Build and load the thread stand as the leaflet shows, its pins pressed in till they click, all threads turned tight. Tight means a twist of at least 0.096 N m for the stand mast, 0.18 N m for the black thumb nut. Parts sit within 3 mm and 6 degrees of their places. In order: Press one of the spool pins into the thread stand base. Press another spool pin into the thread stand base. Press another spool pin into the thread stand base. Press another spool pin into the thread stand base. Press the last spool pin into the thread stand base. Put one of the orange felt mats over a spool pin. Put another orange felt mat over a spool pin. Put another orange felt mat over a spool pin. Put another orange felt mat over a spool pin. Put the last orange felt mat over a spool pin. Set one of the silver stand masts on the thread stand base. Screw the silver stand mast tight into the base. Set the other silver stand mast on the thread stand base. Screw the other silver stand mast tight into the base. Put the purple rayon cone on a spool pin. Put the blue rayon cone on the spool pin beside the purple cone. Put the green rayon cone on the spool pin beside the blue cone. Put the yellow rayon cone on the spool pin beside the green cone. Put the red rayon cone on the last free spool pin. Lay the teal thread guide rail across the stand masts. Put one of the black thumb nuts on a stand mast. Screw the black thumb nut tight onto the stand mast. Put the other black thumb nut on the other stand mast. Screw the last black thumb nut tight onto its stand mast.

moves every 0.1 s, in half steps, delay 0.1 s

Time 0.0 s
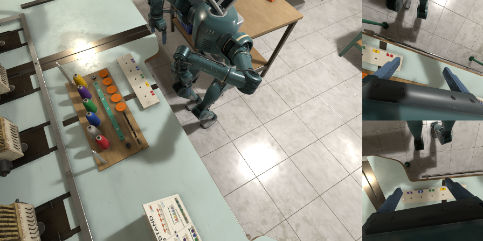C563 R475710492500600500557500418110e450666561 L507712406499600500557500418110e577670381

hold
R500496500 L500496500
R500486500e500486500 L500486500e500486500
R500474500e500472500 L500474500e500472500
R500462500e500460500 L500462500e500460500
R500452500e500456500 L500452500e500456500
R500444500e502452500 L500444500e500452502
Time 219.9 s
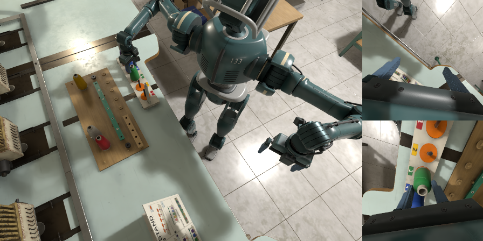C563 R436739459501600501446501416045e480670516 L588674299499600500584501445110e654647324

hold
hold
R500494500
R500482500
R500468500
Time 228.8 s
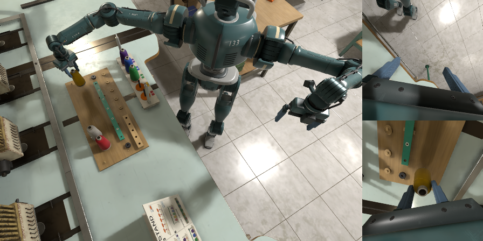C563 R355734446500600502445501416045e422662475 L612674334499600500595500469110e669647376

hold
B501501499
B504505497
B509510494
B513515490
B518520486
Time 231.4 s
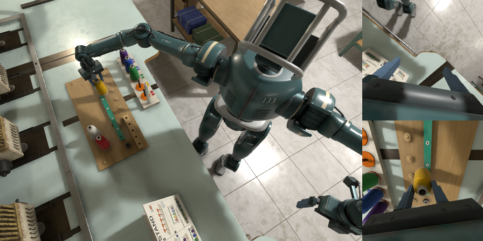C563 R393734429500600502425501434045e464662440 L611674254499600500584501445110e676647279

hold
hold
R514492503500498500500
R529486508500496500500
R551476513500494500500
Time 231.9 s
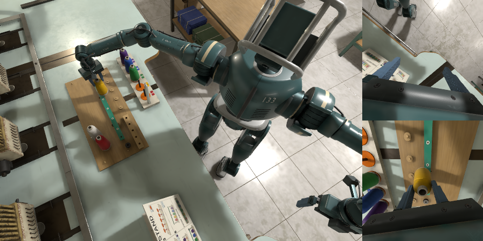C563 R394733430500600502426502433045e467663444 L611674254499600500584500445110e677647279

R567468514500490500500
R583460519498488500500
R593456523498486500500
R600454524500486500500
R599454522500486498500e583514555
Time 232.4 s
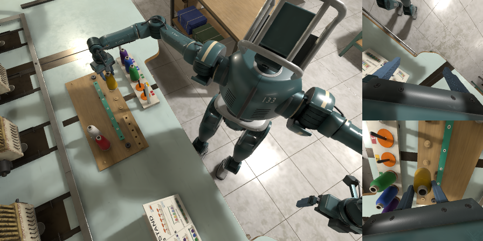C563 R414724434499600501433500426045e485666463 L611674254499600500584500445110e677647279

R603460522500486498500
R601470522500486498500
R595484523500486498500
R581496517498488498500
R561504513498490498500e557508517
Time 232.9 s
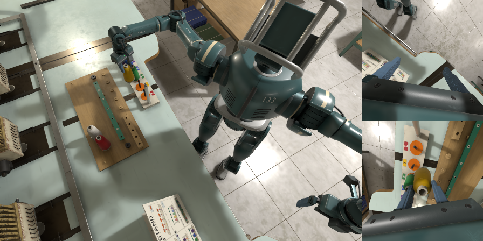C563 R439716440499600501442501419045e507667473 L611674254499600500584500445110e677647279

R541506510500494498500e539508510
R520506505
hold
hold
hold
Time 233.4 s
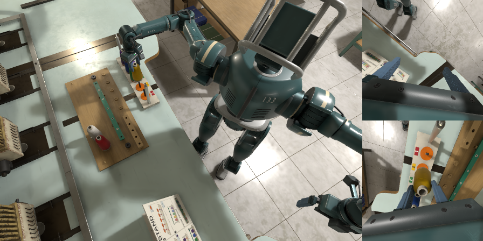C563 R446717442500600501445501417045e512668475 L611674254499600500584500445110e677647279

R500498500
R500500500
R500512500
R500526502
R500532502
R500534500
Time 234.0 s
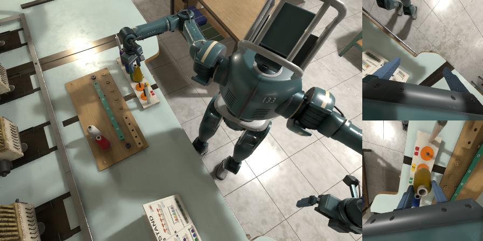C563 R446721442500600501445501417045e512668475 L611674254499600500584500445110e677647279

R500542500e500514498
R500554500e502520498
R500560500e498520496
R500556500
R500544500
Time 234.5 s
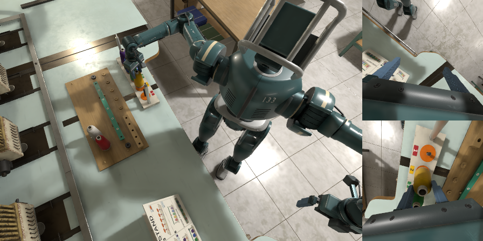C563 R446735442500600501445501417045e512672474 L611674254499600500584500445110e677647279

R500528500
R500512500
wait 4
R500498500
hold
hold
hold
R500498500500500500513
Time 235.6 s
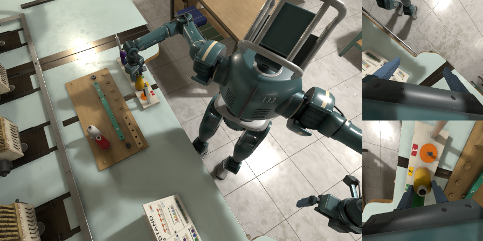C563 R446739442500600501445501416045e512673474 L611674254499600500584500445110e677647279

hold
R500500500
hold
R500494500
R500478500
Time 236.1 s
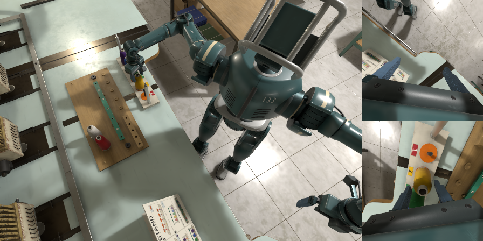C563 R446738442500600501445501416058e512673474 L611674254499600500584500445110e677647279

R498458496e498494500
R495438490e496494500
R484438467
R470456436
R461480410e420492474
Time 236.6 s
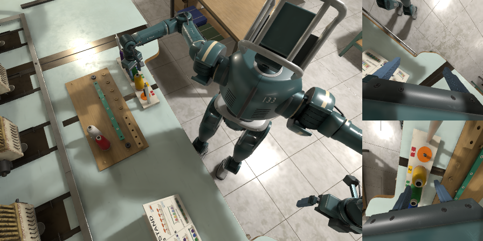C563 R443726435500600501445501417058e507670473 L611674254499600500584501445110e677647279

R456496402e416500467
R456504398e412496459
R456506398e411486453
R456508398e415486447
R456506400e418484441
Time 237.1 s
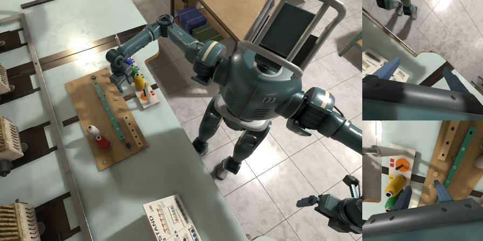C563 R432726409500600501445501417058e484668461 L611674254499600500584501445110e676647279

R454506400e422480434
R456508400e424480424
R454506398
R456506398498498500500
R456508400
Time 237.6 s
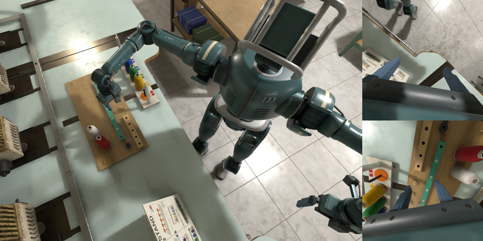C563 R421728386500600501445501416058e468663446 L611674254499600500584500445110e677647279

R456506400
R456506400
R456506400
R459508408e472488393
R465512418
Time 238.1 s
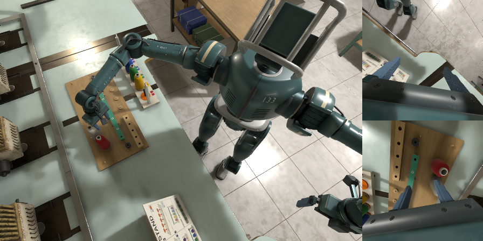C563 R409730358501600501446501416058e454658414 L611674254499600500584500445110e677647279

R472512437
R482514457
R489508477
R495504490
R498500498
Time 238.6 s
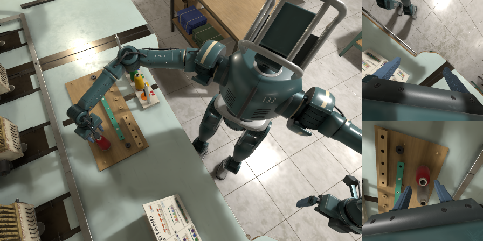C563 R405733348500600501446501416058e453659401 L611674254499600500584500445110e677647279

hold
hold
R500514500
R500530500502500502500
R500540500
R500540500
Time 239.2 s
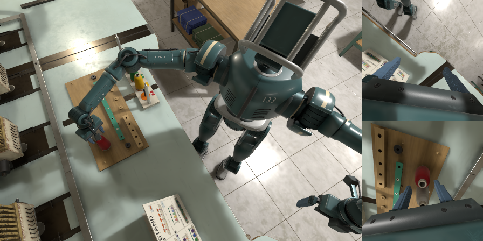C563 R405736348499600502446501416058e453660400 L611674254499600500584501445110e677647279

R500538502
R500532500
R500518500
hold
hold
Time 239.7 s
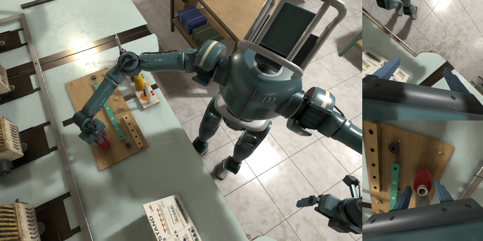C563 R404744348499600502446501416058e453663398 L611674254499600500584501445110e677647279

R500500500500500500497
hold
R500502500500500500497
hold
R500500500500500500497
hold
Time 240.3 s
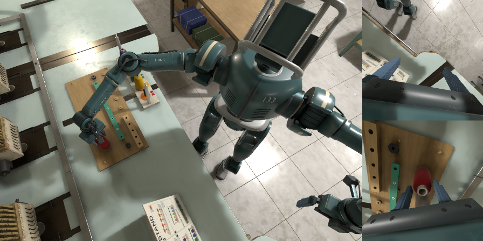C563 R404744348499600502446501416050e453664398 L611674254499600500584500445110e677647279

R500500500500500500497
hold
R500500500500500500497
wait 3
R500494500500500500497
R500486500
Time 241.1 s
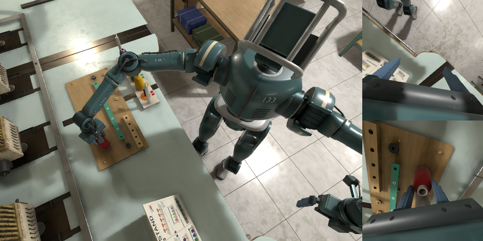C563 R404744348499600502446501416046e453663398 L611674254499600500584500445110e677647279

R500474500
R500464500
R500462500
R500470500
R500480500
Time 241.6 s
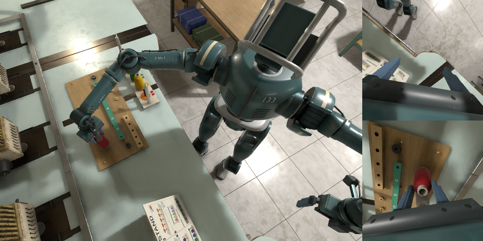C563 R404737348499600502446501416045e453661400 L611674254499600500584500445110e677647279

hold
hold
hold
R504484504
R509470514
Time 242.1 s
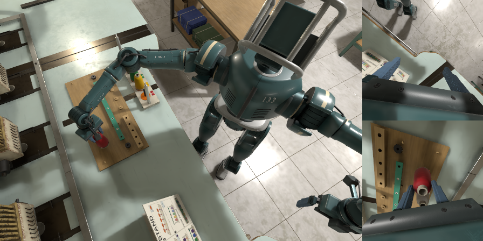C563 R405734348499600502446501416045e453660401 L611674254499600500584500445110e677647279

R518456535
R529456558
R541464580
R549474593
R556480601
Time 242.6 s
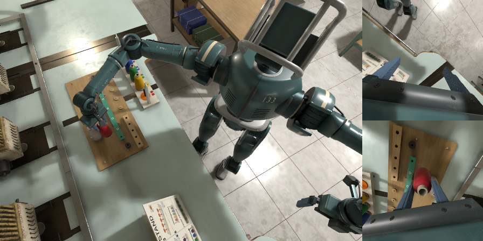C563 R413725364499600501446500416045e457658423 L611674254499600500584501445110e677647279

R556480603500500498500
R556480603
R554480603e566534596
R554480603e571540590
R556482603e577542582
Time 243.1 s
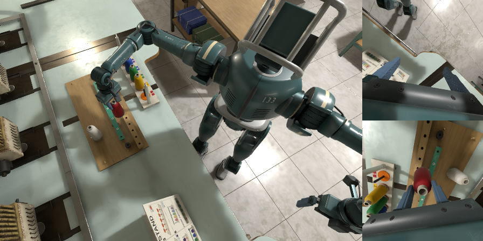C563 R427720390499600501446500416045e472666450 L611674254499600500584501445110e677647279

R556482603e580536572
R556480603e588534567
R564482597500500498500e592518561
R571486588e598488561
R574496574e595470553
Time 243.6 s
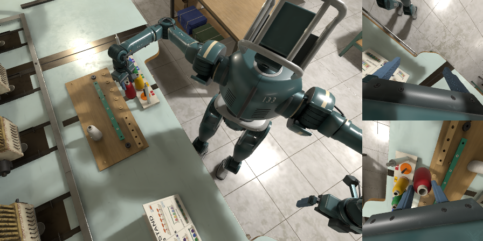C563 R443715415500600500445500416045e495671468 L611674254499600500584500445110e677647279

R567506558e586480539
R550512541e567500524
R534510528
R517506513
hold
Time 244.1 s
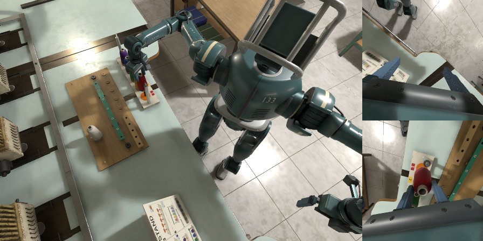C563 R455717425500600500445500416045e510669474 L611674254499600500584500445110e676647279

hold
hold
R500512500
R500526502
R500534502
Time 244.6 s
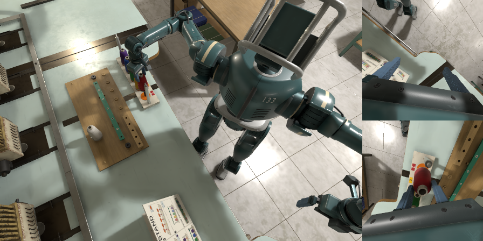C563 R455720425500600501446501416045e510669474 L611674254499600500584500445110e676647279

R498534502e500508498
R500542500e498512496
R500552500e500510498
R500558500e500510498
R500556500
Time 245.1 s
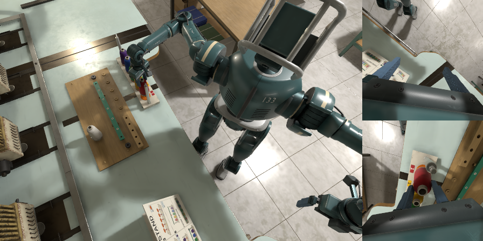C563 R455730426500600501445501416045e511671474 L611674254499600500584501445110e677647279

R500544498
R500528500
R500512500
hold
hold
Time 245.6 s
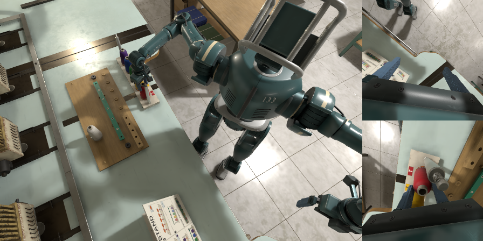C563 R455739425500600501446501416045e510672474 L611674254499600500584501445110e677647279

R500502500500500500513
hold
hold
hold
R500492500
R500478500
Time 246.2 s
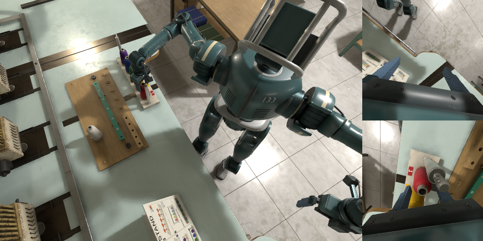C563 R455739425500600501446501416058e510672474 L611674254499600500584501445110e677647279

R498458500e504500502
R494440498e498496500
R473440488500506500497e474496493
R442458475500516500500e437494480
R416486465500524500497e414498469
